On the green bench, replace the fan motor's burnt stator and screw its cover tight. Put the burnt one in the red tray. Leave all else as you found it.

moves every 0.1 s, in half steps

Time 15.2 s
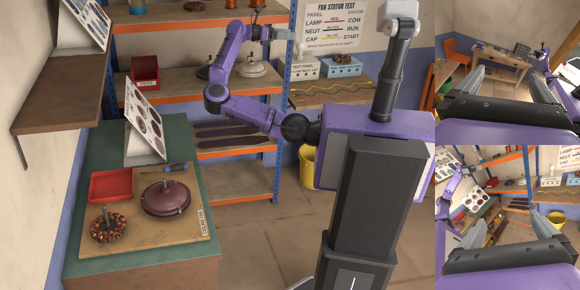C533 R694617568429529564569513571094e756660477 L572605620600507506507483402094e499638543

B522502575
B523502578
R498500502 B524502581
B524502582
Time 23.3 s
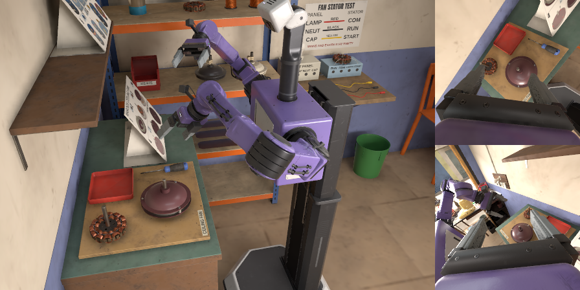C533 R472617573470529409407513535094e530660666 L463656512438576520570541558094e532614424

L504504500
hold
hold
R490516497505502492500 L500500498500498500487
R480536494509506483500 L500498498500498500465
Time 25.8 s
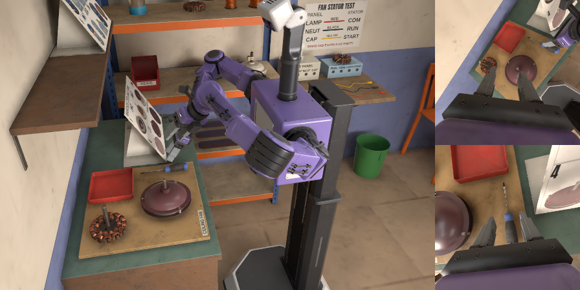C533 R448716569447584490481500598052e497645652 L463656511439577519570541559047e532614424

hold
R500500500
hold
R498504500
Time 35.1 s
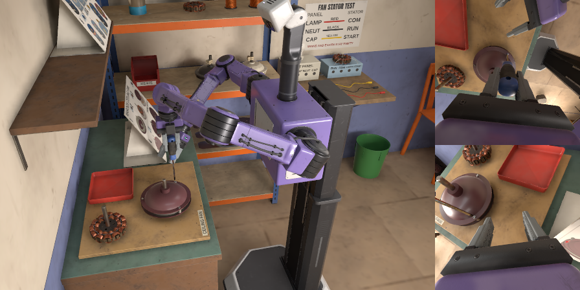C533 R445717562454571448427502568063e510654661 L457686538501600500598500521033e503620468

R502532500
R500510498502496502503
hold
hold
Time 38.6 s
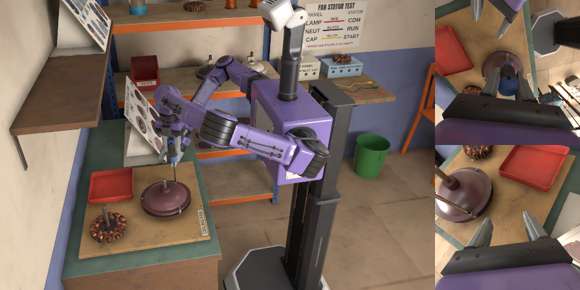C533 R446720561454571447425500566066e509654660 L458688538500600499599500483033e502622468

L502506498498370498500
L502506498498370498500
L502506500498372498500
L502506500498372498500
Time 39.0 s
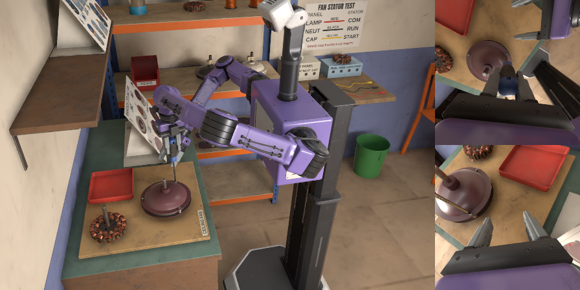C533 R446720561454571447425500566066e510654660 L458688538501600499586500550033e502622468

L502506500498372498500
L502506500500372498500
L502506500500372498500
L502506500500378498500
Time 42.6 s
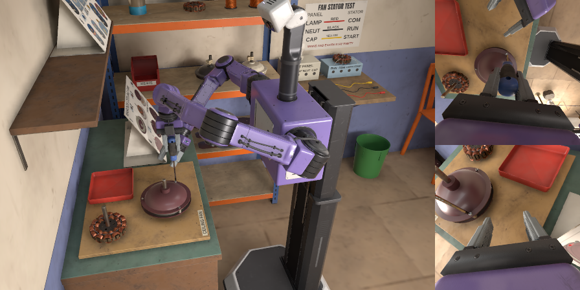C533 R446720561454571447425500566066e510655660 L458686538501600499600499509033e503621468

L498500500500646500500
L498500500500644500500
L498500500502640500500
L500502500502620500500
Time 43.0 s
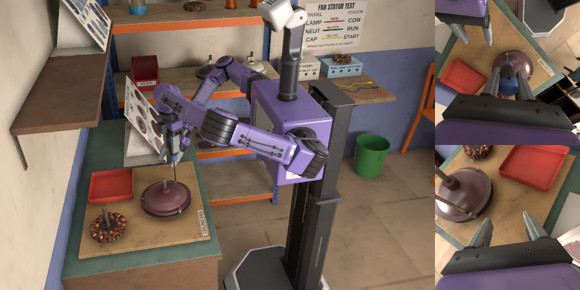C533 R446720561454571447425500566066e510655660 L458687538500600498561499421033e503621468

L500506500500594500500
L500510500500556500500
L500510500
hold
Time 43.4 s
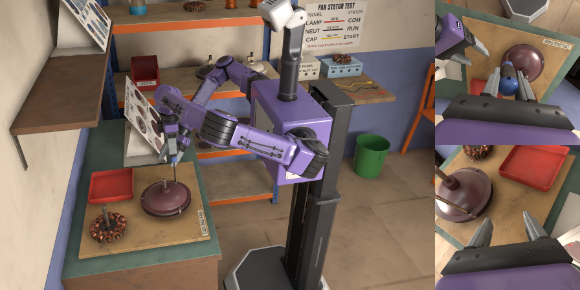C533 R446720562454571447425500566066e510655660 L457688538499600499522499402033e502622467

hold
L502504500498452500500
L502504500498404498500
L502504500498368498500
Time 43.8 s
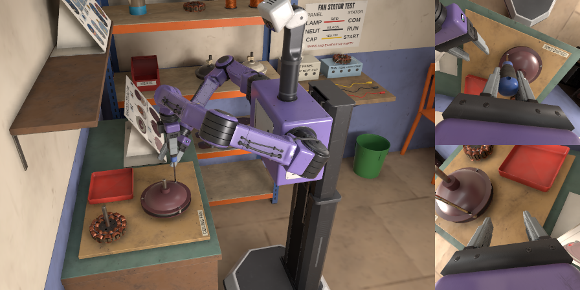C533 R446720561454571447425500566066e510654660 L458688538499600499544499410033e502622468

L502504500500360498500e500498504
L502504500500360500500
L502504500498360500500
L502504500498360500500
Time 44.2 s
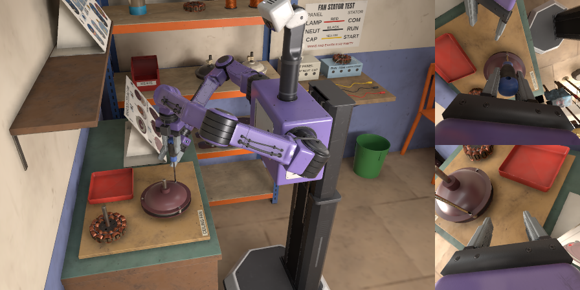C533 R446720561454571447425500566066e509654660 L458688538500600499596500473033e502622468

L502504498498358498500
L502504498500358498500
L502504498500358498500
L502504500498360498500
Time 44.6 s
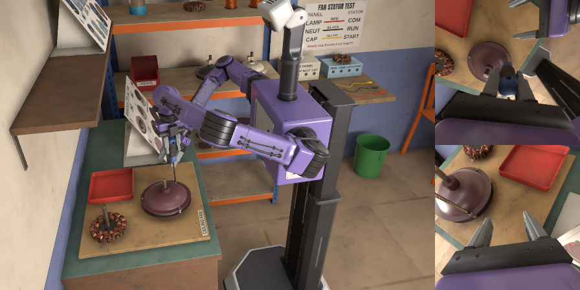C533 R446720561454571447425500566066e509654660 L458688538501600500583499555033e502622468

L502504500498360498500
L502504502498358498500
L502504502498358500500
L502504500498358498500e502498500
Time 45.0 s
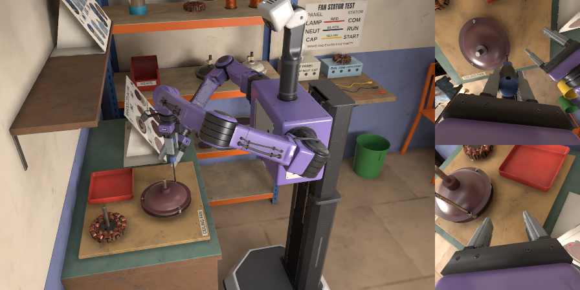C533 R446720561454571447425500566066e509654660 L458688538501600500523499597033e502623467

L502504500500360498500
L500504500500360498500
L500504502498360498500
L500504502498358498500
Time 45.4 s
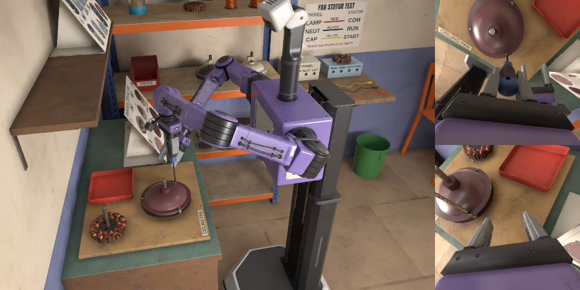C533 R446720561454571447425500566066e510655660 L458688538500600502434499575033e502622467

L500504500498358500500
L500504500500358500500
L500504498500368500500
L500498498500406498500
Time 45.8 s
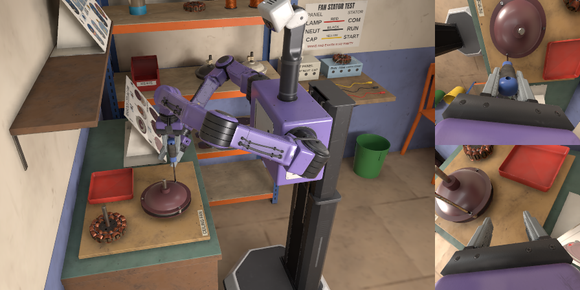C533 R446720561454571447425500566066e510655660 L458688538499600501400499499033e502622467

L500490500500460498500
L500490500500536498500
L502490500500596500500
L502496500500632500500
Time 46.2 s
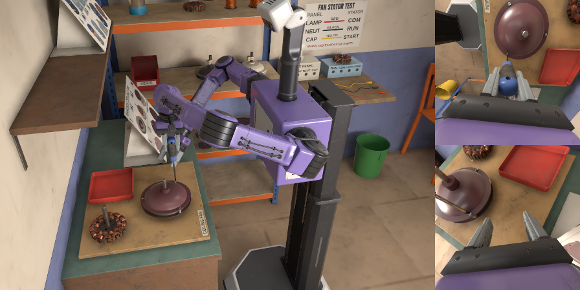C533 R445720561454571447425500566066e510655660 L458687538500600501400500505033e502622467

L502498500502642500500
L502500500502644500500
L502500500502646500500
L502500498500646502500
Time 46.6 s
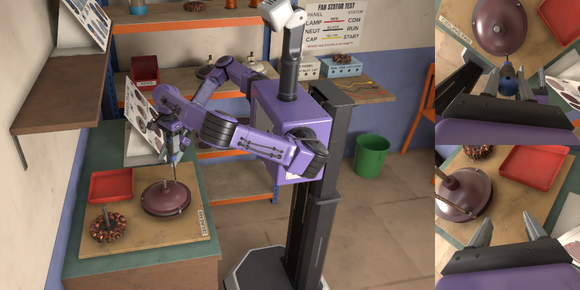C533 R445720561454571447425500566066e510655660 L458686538501600502440499580033e502622467

L502500498500646502500
L500500498502644500500
L500498500502644500500
L500498500502644500500
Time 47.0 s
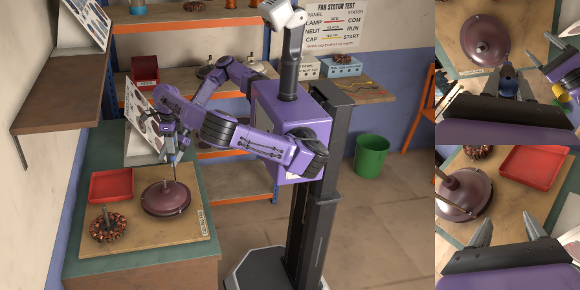C533 R446720561454571447425500566066e510655660 L458686538502600500525499597033e502622467

L500500500500646500500
L500500498500646500500
L500500498500646500500
L500498498502646500500
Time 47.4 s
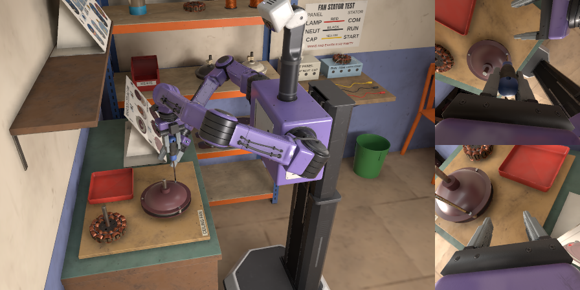C533 R446720561454571447425500566066e510655660 L458686538502600499586499551033e502622468

L500498498502646500500
L498498498502646500500e504490502
L498500500500644500500
L498500500500644500500
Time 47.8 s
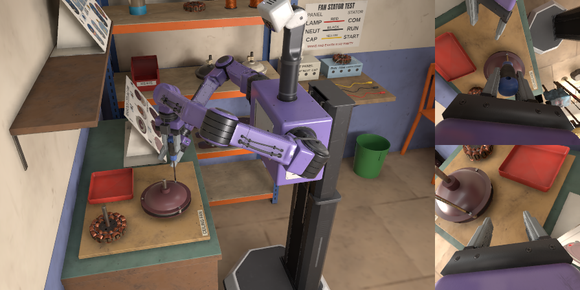C533 R445720561454571447425500566066e510655660 L458686538500600499593499464033e503621468

L500500500500640500500
L500502500500622500500
L500506500500594500500
L500510500500556500500
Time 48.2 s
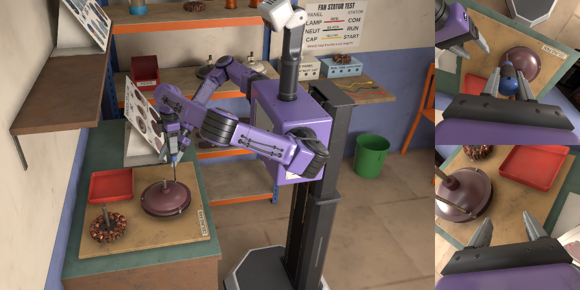C533 R446720561454571447425500566066e510655660 L457687538499600499538499407033e503621468

L500510500
L500508500
hold
hold
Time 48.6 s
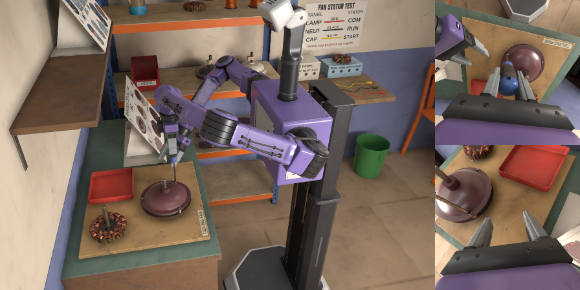C533 R446720561454571447425500566066e510654660 L457688538499600499521499402033e502622468

L500504500500452498500
L500504498500404498500
L502504498500368500500
L502504498498360500500
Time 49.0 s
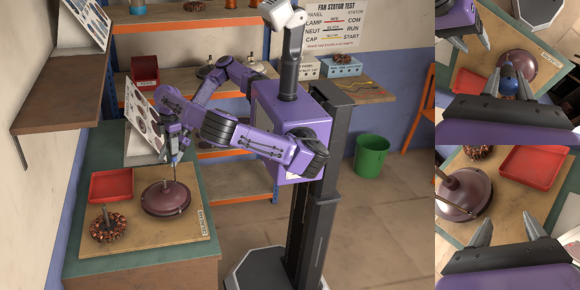C533 R446720561454571447425500566066e510655660 L457688538499600499553499415033e502622468

L502504500498360500500
L502504500498358498500
L502504500500358498500
L502504500500358500500
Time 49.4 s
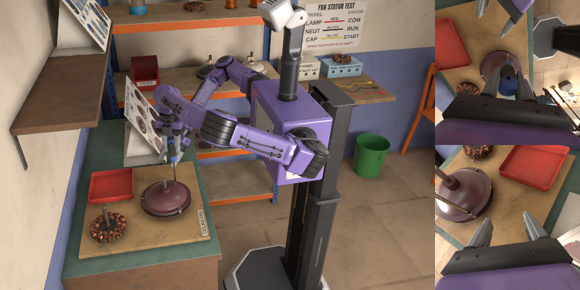C533 R446720561454571447425500566066e510655660 L458688538501600498600499495033e502622468

L502504500500360500500
L502504500498360500500
L502504500498360498500e500500500
L502504500500358498500
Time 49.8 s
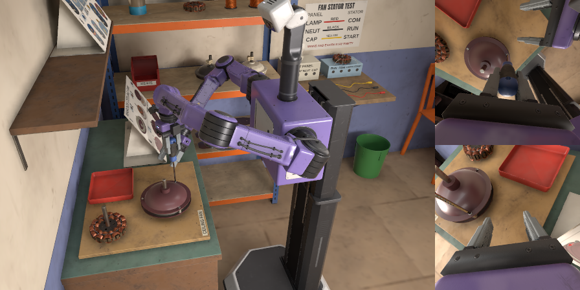C533 R446720561454571447425500566066e510654660 L458688538501600499570500572033e502623468

L502504500500358498500
L502504500500358498500
L500504502498360498500
L500504502498360498500
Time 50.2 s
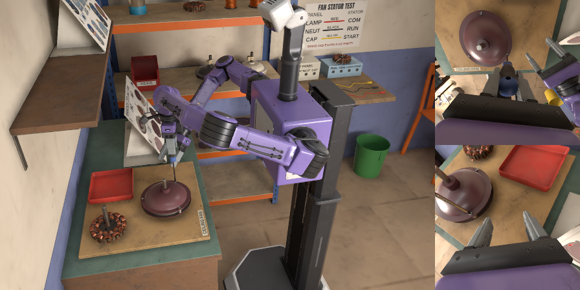C533 R446720561454571447425500566066e510654660 L458688538501600501491499600033e502623467

L500504502498360498500
L500504500500358500500
L500504500500358500500e502498498
L500504500500358500500
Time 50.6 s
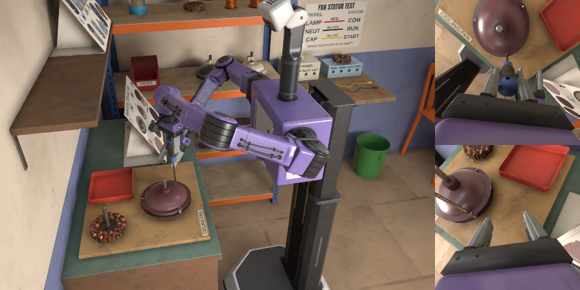C533 R446720561454571447425500566066e510654660 L458688538500600502419499559033e502623466

L500504500500358498500
L500504500498366498500
L500498500500406498500
L500490500500460498500
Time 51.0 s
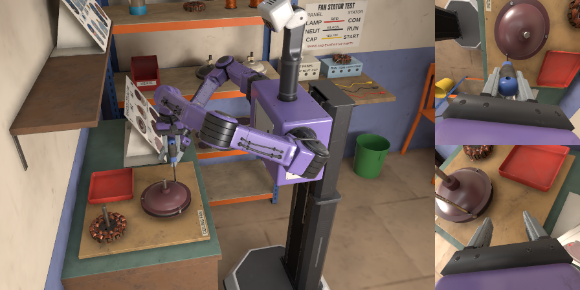C533 R446720561454571447425500566066e510655660 L457688538499600501401499484033e502623467

L502490500500536500500
L502490500500596500500
L502496500500632500500
L500498500502642500500
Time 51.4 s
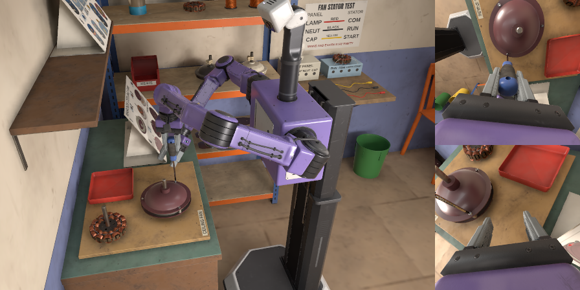C533 R446720561454571447425500566066e510655660 L458686538500600501401499515033e502622467

L500500500502644500500
L502500500502646500500
L502500498500646500500
L502500498500646500500
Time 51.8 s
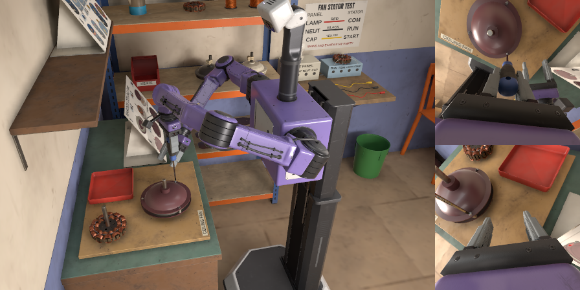C533 R445720561454571447425500566066e510655660 L458686538501600501459499591033e502623467

L500500498500644502500
L500498500502644500500
L500498498502646500500
L500498498502646500500
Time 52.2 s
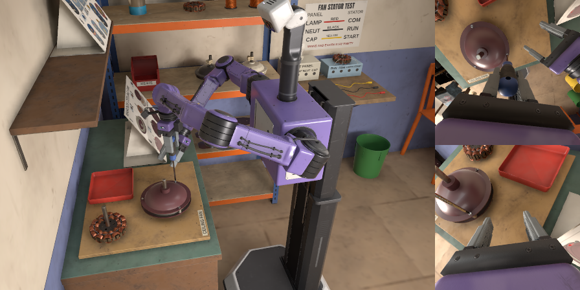C533 R445720561454571447425500566066e510655660 L458686538502600500546499589033e502622468

L500500498502646500500
L500500498500644500500
L500500500500646500500
L500500500500646500500
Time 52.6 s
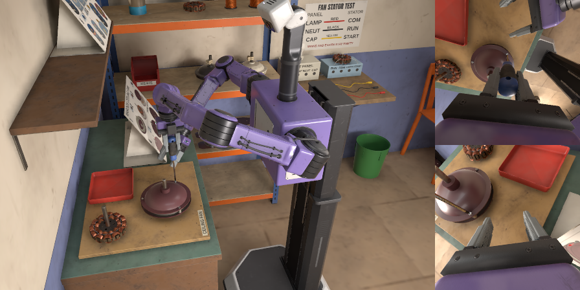C533 R446720561454571447425500566066e510655660 L458686538501600498598499520033e502622468

L500498500502646500500
L500498500502644500500
L500498498502644500500e502492500
L500500500500642500500
